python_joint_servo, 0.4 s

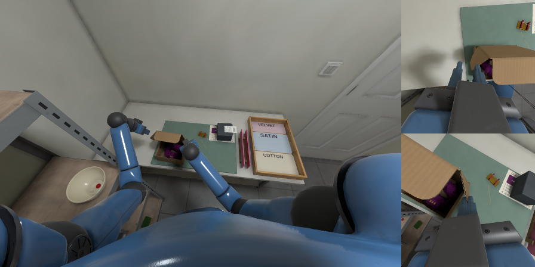R joints -36 4 105 -19 -73 8, 526 17 181, 64 7 -76, 37 -90 23, 2. L joints 12 21 100 15 -100 -35, 610 266 246, 38 -19 -91, -48 -88 -2, 28. Torso joints 740. Base. Head -7 55. Camera 102 -8 896, 57 -7 -82, -12 -99 0
right.servo_j([-0.622, 0.063, 1.834, -0.338, -1.275, 0.145])
right.gripper.move(0.002)
left.servo_j([0.202, 0.361, 1.746, 0.264, -1.746, -0.617])
left.gripper.move(0.028)
torso.move(0.740)
base.move(0.000, 0.000, 0.000)
head.move(-0.121, 0.959)

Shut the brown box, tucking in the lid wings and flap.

right.servo_j([-0.478, 0.080, 1.808, -0.148, -1.190, -0.147])
right.gripper.move(0.004)
left.servo_j([0.202, 0.326, 1.786, 0.270, -1.686, -0.878])
head.move(-0.120, 0.959)
